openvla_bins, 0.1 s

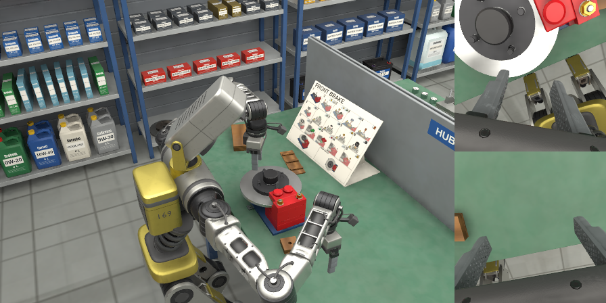R 283 314 1292, 5 82 57, 38 52 -77, 100. L 104 36 1508, 5 82 58, -27 57 -78, 50. Base. Camera 1149, -5 -81 -58

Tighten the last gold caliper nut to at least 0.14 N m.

done
